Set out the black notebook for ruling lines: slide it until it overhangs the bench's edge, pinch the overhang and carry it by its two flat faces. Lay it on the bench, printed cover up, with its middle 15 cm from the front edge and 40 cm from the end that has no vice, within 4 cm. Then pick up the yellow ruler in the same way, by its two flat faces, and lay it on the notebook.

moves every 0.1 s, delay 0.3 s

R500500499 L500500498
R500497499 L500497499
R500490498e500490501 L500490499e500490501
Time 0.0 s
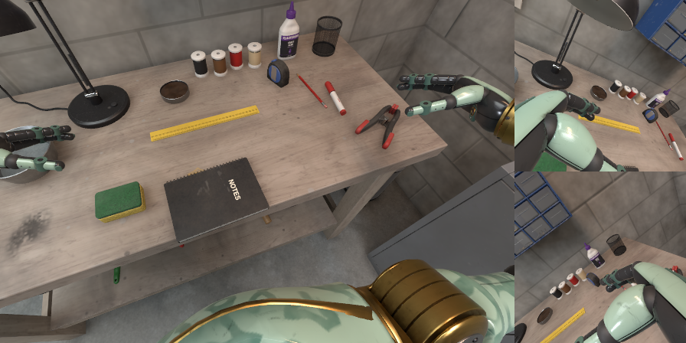C558 R559561321407527525532523592081t513490603i518589604m503590605e596590256 L431568303589530534543470415081t513510603i518411604m503411605e399558213

R500482498e500482500 L500482498e500481501
R500477498e500477501 L500477498e500477501
R500474498e501475502 L500475498e500477502
R499476499e501476501 L500477498e500478502
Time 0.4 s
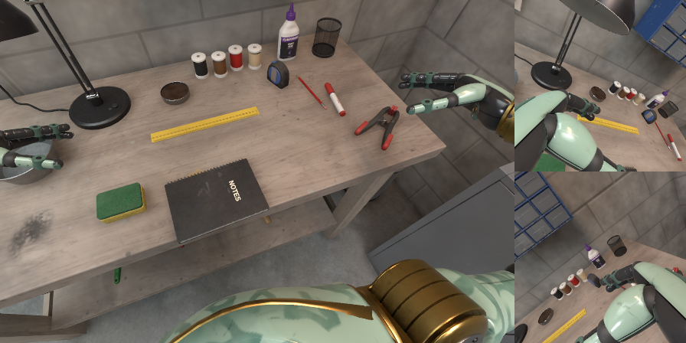C558 R559560321407527525532523592081t513490603i518589604m503590605e596589257 L431567303589530534543469415081t513510603i518411604m503411605e399558213

R499481499e500480500 L500481499e500479501
R500487499e499485497 L500487499e500482501
hold
hold
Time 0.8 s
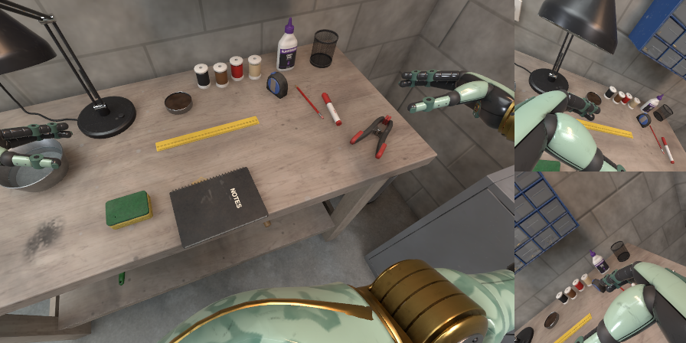C558 R558559321407528525532523592081t513490603i518589604m503590605e596590257 L431566303589530534543469415081t513510603i518411604m503411605e399559213

hold
hold
hold
Lt501500500i500499500
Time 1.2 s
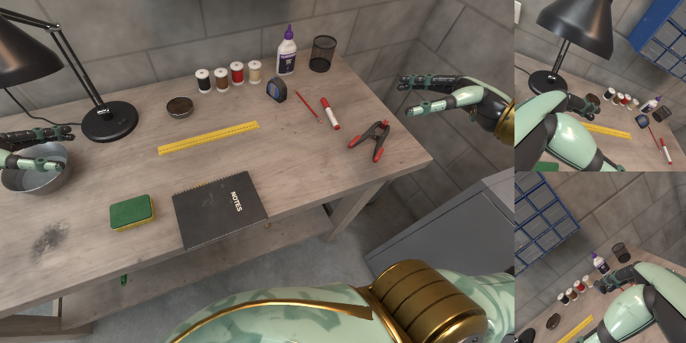C558 R559561321407527525532523592081t513490603i518589604m503590605e596590256 L431568303589530534543469415081t513510603i518411604m503411605e399559213

Lt515490502i502492496m500495499
Lt538466498i505482490m500484496
Lt546439482i509471480m501468487
Lt529432470i509473478m501467482
Lt509450473m501476481
Lt497473484i503492490
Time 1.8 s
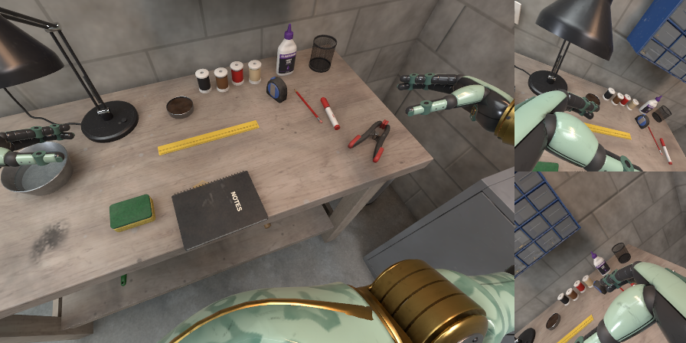C558 R559560321407527525532523592081t513490603i518589604m503590605e596589256 L431567303589530534543469415081t531499605i520405602m503404604e399558213

Lt498488491
Lt496494497
R499501498t500505501i500495501m500494500 L500501499t497497498i500502502m500502503
R496503497498500502500t500512501i500488501m500488500 L502503500501500503500i499507507m500508508
